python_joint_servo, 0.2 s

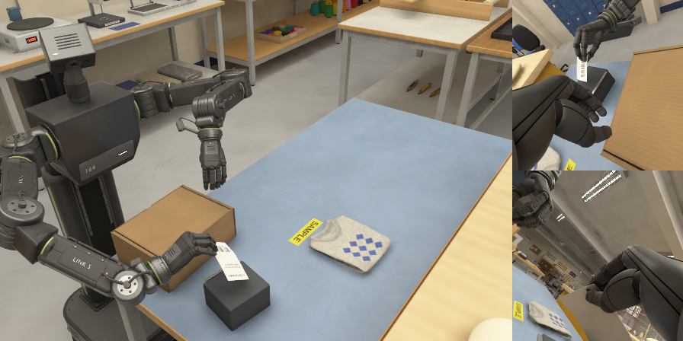R joints 91 33 -115 58 39 59 59, 651 -83 172, 24 85 -47, 13 45 88, 0, tips 13 34 104, 18 43 106, 3 43 104, -10 41 102, -23 39 92. L joints 101 44 -85 111 88 -65 32, 500 66 201, -6 -7 -100, -77 64 0, 14, tips 12 -26 104, 18 -52 106, 3 -53 105, -11 -52 102, -23 -55 91. Torso joints 618. Base. Camera 1257 -591 882, -56 63 -55, 77 64 -4
right.servo_j([1.581, 0.583, -2.010, 1.017, 0.679, 1.035, 1.038])
right.gripper.move(0.000)
right.move_thumb(0.013, 0.034, 0.104)
right.move_index(0.018, 0.043, 0.106)
right.move_middle(0.003, 0.043, 0.104)
right.move_ring(-0.010, 0.041, 0.102)
right.move_little(-0.023, 0.039, 0.092)
left.servo_j([1.761, 0.773, -1.479, 1.933, 1.530, -1.129, 0.559])
left.gripper.move(0.014)
left.move_thumb(0.012, -0.026, 0.104)
left.move_index(0.018, -0.052, 0.106)
left.move_middle(0.003, -0.053, 0.105)
left.move_ring(-0.011, -0.052, 0.102)
left.move_little(-0.023, -0.055, 0.091)
torso.move(0.618)
base.move(0.000, 0.000, 0.000)

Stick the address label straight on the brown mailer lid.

right.servo_j([1.605, 0.604, -2.030, 1.064, 0.699, 1.042, 1.010])
right.move_thumb(0.014, 0.041, 0.101)
right.move_index(0.017, 0.036, 0.103)
right.move_middle(0.003, 0.042, 0.104)
left.move_middle(0.003, -0.053, 0.106)
